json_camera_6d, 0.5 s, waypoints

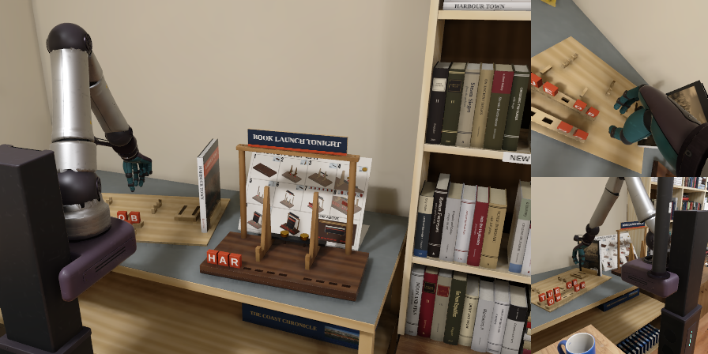R -432 26 1697, 0 94 34, 17 -33 93, 33, tips 15 23 124, 24 71 126, 7 70 125, -10 40 66, -21 39 59. Base. Camera 802, -1 -93 -36
{"arm": {"position": [-0.432, 0.026, 1.697], "rotation": [-0.986, -0.054, 0.156, 0.165, -0.331, 0.929], "gripper": 0.033, "thumb": [0.015, 0.023, 0.124], "index": [0.024, 0.071, 0.126], "middle": [0.007, 0.070, 0.125], "ring": [-0.010, 0.040, 0.066], "little": [-0.021, 0.039, 0.059]}, "base": [0.000, 0.000, 0.000]}

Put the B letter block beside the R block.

{"arm": {"position": [-0.455, 0.103, 1.764], "rotation": [-0.990, -0.044, 0.132, 0.139, -0.354, 0.925], "gripper": 0.033, "thumb": [0.015, 0.023, 0.124], "index": [0.024, 0.071, 0.126], "middle": [0.007, 0.070, 0.125], "ring": [-0.010, 0.040, 0.065], "little": [-0.022, 0.040, 0.059]}, "base": [0.000, 0.000, 0.000]}
